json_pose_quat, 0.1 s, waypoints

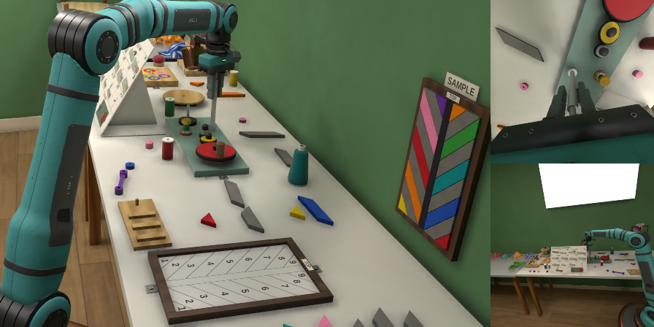R 738 314 137, 0 0 -100, -97 -25 0, 23. Base. Camera -262 -1081 690, 58 71 -41, 80 -60 8
{"arm": {"position": [0.738, 0.314, 0.137], "rotation": [0.000, -0.792, 0.611, 0.001], "gripper": 0.023}, "base": [0.000, 0.000, 0.000]}

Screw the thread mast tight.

{"arm": {"position": [0.737, 0.314, 0.123], "rotation": [-0.002, -0.824, 0.567, 0.001], "gripper": 0.000}, "base": [0.000, -0.001, 0.000]}
